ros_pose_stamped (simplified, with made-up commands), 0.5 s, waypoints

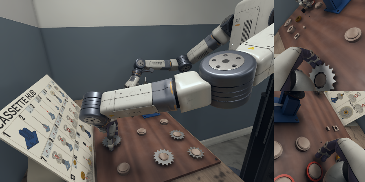R 630 -150 855, 0 1 -100, 42 91 1, 54, tips 15 12 124, 24 81 126, 7 82 126, -10 40 66, -22 39 60. L 654 256 848, 1 -2 -100, -15 99 -2, 70, tips 15 -5 125, 23 -88 126, 6 -90 125, -10 -42 56, -22 -42 52. Base. Camera 488 693 1210, 13 -93 -34, -99 -13 -5
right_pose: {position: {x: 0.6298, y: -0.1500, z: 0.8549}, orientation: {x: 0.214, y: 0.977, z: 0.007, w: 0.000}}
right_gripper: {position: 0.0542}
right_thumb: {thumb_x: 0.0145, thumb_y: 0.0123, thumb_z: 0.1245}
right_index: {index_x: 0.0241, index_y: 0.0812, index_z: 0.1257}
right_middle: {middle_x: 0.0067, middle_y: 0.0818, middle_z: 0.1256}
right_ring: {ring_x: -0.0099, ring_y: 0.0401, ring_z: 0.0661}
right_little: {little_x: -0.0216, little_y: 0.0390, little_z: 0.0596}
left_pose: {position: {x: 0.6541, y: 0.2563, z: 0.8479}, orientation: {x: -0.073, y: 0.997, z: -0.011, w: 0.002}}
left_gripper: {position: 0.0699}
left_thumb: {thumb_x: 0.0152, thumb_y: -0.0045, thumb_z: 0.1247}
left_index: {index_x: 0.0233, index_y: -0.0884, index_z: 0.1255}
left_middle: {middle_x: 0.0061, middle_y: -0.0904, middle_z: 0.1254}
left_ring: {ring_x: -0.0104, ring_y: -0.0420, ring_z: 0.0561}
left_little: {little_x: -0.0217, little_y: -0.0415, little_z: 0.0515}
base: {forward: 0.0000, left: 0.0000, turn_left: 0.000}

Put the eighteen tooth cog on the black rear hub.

right_pose: {position: {x: 0.6298, y: -0.1500, z: 0.8489}, orientation: {x: 0.214, y: 0.977, z: 0.007, w: 0.001}}
right_gripper: {position: 0.0543}
right_thumb: {thumb_x: 0.0145, thumb_y: 0.0126, thumb_z: 0.1245}
right_middle: {middle_x: 0.0067, middle_y: 0.0825, middle_z: 0.1256}
right_ring: {ring_x: -0.0099, ring_y: 0.0401, ring_z: 0.0662}
right_little: {little_x: -0.0213, little_y: 0.0390, little_z: 0.0596}
left_pose: {position: {x: 0.6097, y: 0.1651, z: 0.9709}, orientation: {x: -0.168, y: 0.986, z: -0.011, w: 0.012}}
left_gripper: {position: 0.0554}
left_thumb: {thumb_x: 0.0160, thumb_y: -0.0160, thumb_z: 0.1244}
left_index: {index_x: 0.0235, index_y: -0.0829, index_z: 0.1254}
left_middle: {middle_x: 0.0061, middle_y: -0.0847, middle_z: 0.1245}
left_ring: {ring_x: -0.0106, ring_y: -0.0422, ring_z: 0.0556}
left_little: {little_x: -0.0210, little_y: -0.0407, little_z: 0.0524}
base: {forward: 0.0000, left: -0.0001, turn_left: 0.000}
